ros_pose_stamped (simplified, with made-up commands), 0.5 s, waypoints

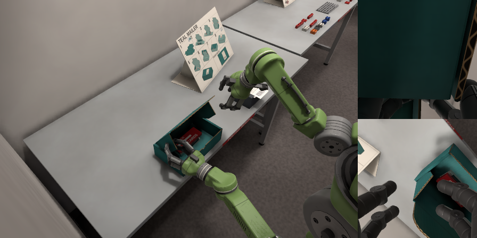R 529 -134 248, 50 -10 -86, -59 68 -43, 51, tips 19 -33 147, 18 33 146, -18 33 147, -18 -33 146. L 599 108 119, 100 4 2, -4 100 -4, 0, tips 19 8 145, 18 -4 146, -18 -7 144, -18 5 145. Base. Camera 167 495 893, 48 -49 -73, -73 -68 -2
right_pose: {position: {x: 0.5294, y: -0.1338, z: 0.2482}, orientation: {x: -0.368, y: 0.891, z: -0.150, w: 0.221}}
right_gripper: {position: 0.0505}
right_thumb: {thumb_x: 0.0186, thumb_y: -0.0334, thumb_z: 0.1468}
right_index: {index_x: 0.0184, index_y: 0.0331, index_z: 0.1465}
right_middle: {middle_x: -0.0184, middle_y: 0.0329, middle_z: 0.1466}
right_ring: {ring_x: -0.0184, ring_y: -0.0334, ring_z: 0.1465}
left_pose: {position: {x: 0.5990, y: 0.1081, z: 0.1187}, orientation: {x: -0.029, y: 0.701, z: 0.000, w: 0.713}}
left_gripper: {position: 0.0000}
left_thumb: {thumb_x: 0.0186, thumb_y: 0.0078, thumb_z: 0.1447}
left_index: {index_x: 0.0184, index_y: -0.0042, index_z: 0.1457}
left_middle: {middle_x: -0.0184, middle_y: -0.0068, middle_z: 0.1435}
left_ring: {ring_x: -0.0184, ring_y: 0.0053, ring_z: 0.1446}
base: {forward: 0.0000, left: 0.0000, turn_left: 0.000}

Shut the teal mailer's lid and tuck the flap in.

right_pose: {position: {x: 0.6089, y: -0.0790, z: 0.3030}, orientation: {x: -0.601, y: 0.778, z: -0.132, w: 0.127}}
right_gripper: {position: 0.0507}
right_index: {index_x: 0.0184, index_y: 0.0329, index_z: 0.1470}
right_middle: {middle_x: -0.0184, middle_y: 0.0326, middle_z: 0.1466}
left_pose: {position: {x: 0.5994, y: 0.1082, z: 0.1166}, orientation: {x: -0.030, y: 0.702, z: 0.001, w: 0.711}}
left_gripper: {position: 0.0004}
left_thumb: {thumb_x: 0.0186, thumb_y: -0.0210, thumb_z: 0.1255}
left_index: {index_x: 0.0184, index_y: 0.0397, index_z: 0.1069}
left_middle: {middle_x: -0.0184, middle_y: 0.0274, middle_z: 0.1195}
left_ring: {ring_x: -0.0184, ring_y: -0.0362, ring_z: 0.1097}
base: {forward: -0.0001, left: 0.0000, turn_left: 0.000}
